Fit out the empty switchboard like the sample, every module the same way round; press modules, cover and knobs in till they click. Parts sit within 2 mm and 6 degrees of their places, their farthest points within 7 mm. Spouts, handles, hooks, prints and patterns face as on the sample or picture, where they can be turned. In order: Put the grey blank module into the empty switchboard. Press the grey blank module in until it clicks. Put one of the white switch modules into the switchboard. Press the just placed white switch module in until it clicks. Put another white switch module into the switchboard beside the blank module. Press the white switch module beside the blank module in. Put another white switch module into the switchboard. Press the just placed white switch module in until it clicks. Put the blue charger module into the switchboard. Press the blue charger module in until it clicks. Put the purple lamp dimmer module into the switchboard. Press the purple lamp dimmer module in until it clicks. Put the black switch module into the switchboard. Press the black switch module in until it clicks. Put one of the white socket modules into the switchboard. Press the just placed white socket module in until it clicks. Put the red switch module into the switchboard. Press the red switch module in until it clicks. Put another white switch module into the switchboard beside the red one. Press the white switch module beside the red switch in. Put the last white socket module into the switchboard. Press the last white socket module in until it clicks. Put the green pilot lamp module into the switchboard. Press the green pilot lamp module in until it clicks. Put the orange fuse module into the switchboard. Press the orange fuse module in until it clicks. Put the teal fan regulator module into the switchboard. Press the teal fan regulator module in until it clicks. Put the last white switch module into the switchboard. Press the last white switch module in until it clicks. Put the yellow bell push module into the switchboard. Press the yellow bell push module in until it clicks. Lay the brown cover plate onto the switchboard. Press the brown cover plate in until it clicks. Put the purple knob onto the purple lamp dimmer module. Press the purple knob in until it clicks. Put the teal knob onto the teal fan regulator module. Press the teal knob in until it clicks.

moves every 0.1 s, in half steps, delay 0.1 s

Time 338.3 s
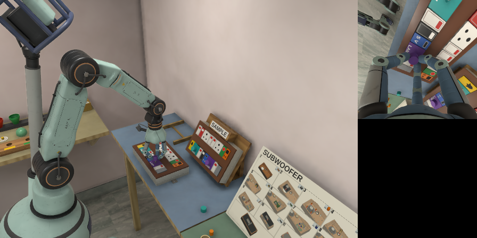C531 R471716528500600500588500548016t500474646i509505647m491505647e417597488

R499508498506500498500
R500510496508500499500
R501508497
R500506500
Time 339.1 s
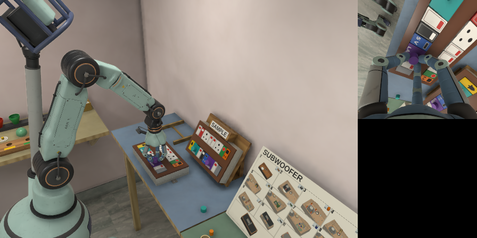C531 R471719527500600504588498548016t500474646i509505647m491505647e418597488

hold
hold
Rt500496500i502501499m499501499
Rt500481499i503501498m498502499
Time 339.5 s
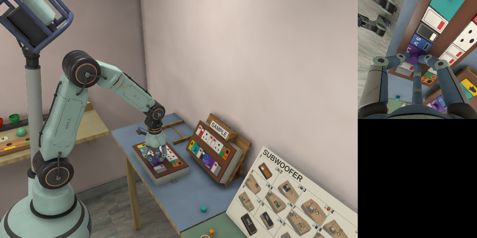C531 R471720527500600504588498548016t500474646i509505647m491505647e418597488

Rt500479499i504501498
Ri502501499
Rt500499501i500500501m500500501
Rt500506501
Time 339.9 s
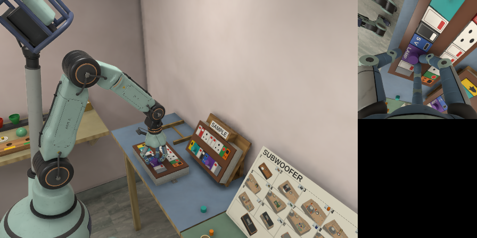C531 R471720527500600504588498548032t500454645i512506645m489507646e418597488

Rt500507501i498499501m501499500
Rt500504501
hold
hold
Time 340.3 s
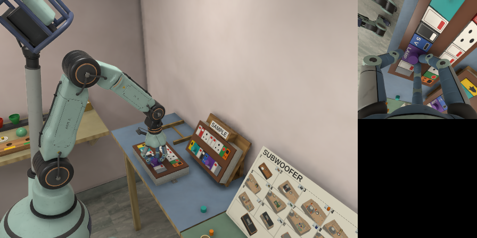C531 R471720527500600504588498548026t500460647i510506647m490506646e418597488

hold
R501488502
R501476502497500499500
R497474499496500500500
R493480494496500500500
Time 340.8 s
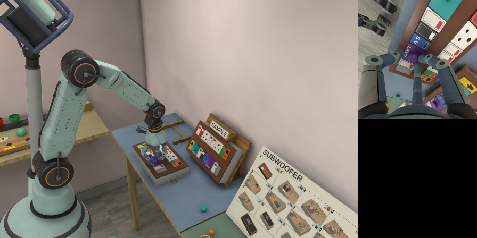C531 R471717528501600503588498548026t500460647i510506646m490506646e417597488

R486492493496500500500
R481500490
R486508493498500501500
R494514496
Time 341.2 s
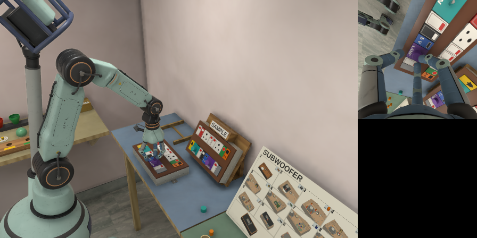C531 R468715526501600500588499548026t500460647i510506646m490506646e414595486

R497520499
R500524500
R500530500i501501501m499501501
R499536498i504504504m497502504
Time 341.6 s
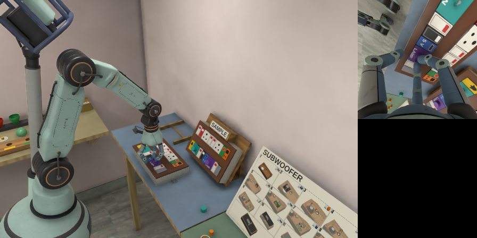C531 R468717525501600501588499548023t500460647i508504645m492504645e415596487

R497536499i508507506m496504505
R495528498i508509507m496506506
R495504498497500503500i509512507m494508506
R497480499i510513507m492509507
